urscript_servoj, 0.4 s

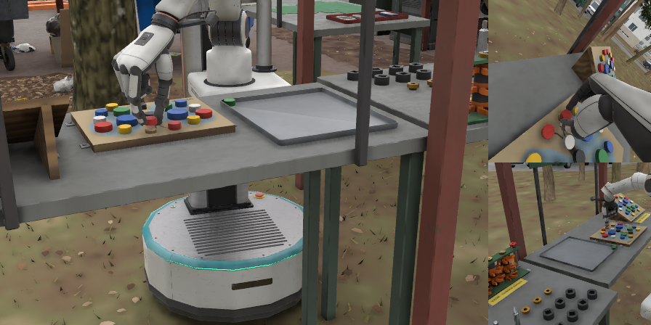R joints 23 33 75 -42 51 36, 727 -347 60, 0 1 -100, 54 -84 -1, 12, tips 21 43 177, 22 89 178, 9 64 89, -15 60 80, -31 59 73. Torso joints 397. Camera 2175 -516 483, -90 24 -35, 26 97 -1
servoj([0.4077, 0.5735, 1.3118, -0.7298, 0.8940, 0.6319])
rq_move(232)
set_thumb([0.021, 0.043, 0.177])
set_index([0.022, 0.089, 0.178])
set_middle([0.009, 0.064, 0.089])
set_ring([-0.015, 0.060, 0.080])
set_little([-0.031, 0.059, 0.073])
set_torso([0.397])

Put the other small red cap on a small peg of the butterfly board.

servoj([0.4051, 0.5746, 1.3207, -0.7398, 0.8781, 0.6536])
rq_move(255)
set_thumb([0.022, 0.050, 0.175])
set_index([0.022, 0.082, 0.176])
set_little([-0.030, 0.059, 0.073])
